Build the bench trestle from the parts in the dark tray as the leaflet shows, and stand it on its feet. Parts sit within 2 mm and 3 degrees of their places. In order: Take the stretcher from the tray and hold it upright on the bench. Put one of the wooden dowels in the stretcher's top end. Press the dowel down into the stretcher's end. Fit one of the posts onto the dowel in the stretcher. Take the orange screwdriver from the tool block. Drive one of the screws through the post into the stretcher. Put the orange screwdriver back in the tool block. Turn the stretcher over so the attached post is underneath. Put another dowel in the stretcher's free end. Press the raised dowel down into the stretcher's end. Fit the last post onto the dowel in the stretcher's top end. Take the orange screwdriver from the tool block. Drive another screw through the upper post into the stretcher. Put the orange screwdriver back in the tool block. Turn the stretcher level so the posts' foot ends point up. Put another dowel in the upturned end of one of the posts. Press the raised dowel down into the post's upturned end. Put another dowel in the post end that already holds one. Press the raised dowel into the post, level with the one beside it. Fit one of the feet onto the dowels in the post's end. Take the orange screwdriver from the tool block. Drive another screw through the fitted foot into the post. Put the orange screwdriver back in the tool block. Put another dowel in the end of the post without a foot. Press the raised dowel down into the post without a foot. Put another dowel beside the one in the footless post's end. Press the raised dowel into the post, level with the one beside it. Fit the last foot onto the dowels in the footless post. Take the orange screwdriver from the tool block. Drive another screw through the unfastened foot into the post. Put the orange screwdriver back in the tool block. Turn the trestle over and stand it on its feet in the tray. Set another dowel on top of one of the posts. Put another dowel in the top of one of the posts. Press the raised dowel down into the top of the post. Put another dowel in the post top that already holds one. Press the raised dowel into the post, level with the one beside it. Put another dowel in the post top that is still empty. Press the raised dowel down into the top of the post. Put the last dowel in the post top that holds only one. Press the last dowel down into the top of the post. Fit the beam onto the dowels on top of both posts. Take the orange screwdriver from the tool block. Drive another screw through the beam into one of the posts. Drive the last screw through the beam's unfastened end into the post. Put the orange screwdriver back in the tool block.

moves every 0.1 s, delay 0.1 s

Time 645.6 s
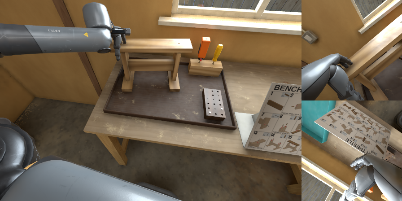C552 R642552341526499597500600501090t517493624i528599625m506600624r483601621e620522210 L463590397500600510496510401096t517511622i529395624m506394625r482395621e395531309

L499500504m500503502
L500493502m500502501
L500486500
R499499501 L499476499m500499498
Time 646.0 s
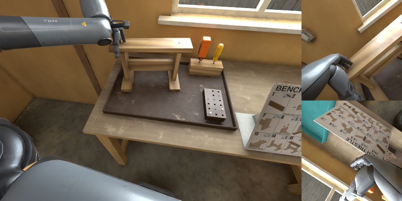C553 R642553341526500597500600500090t517493624i528599625m506600624r483601621e620522207 L462588396500600502495502400096t517511622i529395624m506397627r482395621e396529307

L499471499m500498497
L500478499
L500491500m500498499
hold
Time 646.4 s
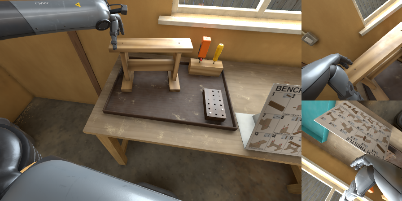C553 R641552341526500597500600500090t517493624i528599625m506600624r483601621e620522208 L462577396500600500495500400096t517511622i529395624m506396625r482395621e396526307

R500501500 L501501501
hold
hold
hold
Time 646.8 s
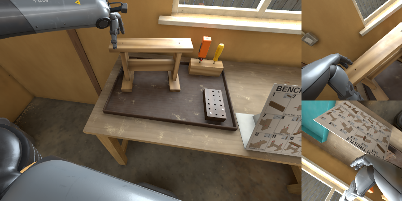C553 R641553341526500597500600500090t517493624i528599625m506600624r483601621e620522207 L463577396500600500495500400096t517511622i529395624m506395625r482395621e396526307

hold
L500501501
hold
L499501500
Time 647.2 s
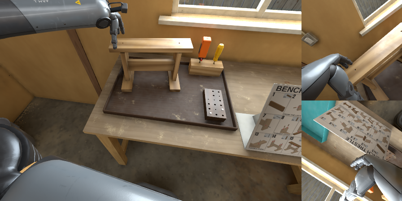C553 R641553341526500597500600500090t517493624i528599625m506600624r483601621e620522208 L463577396500600500495500400096t517511622i529395624m506395625r482395621e396526307

hold
R500500499
hold
hold
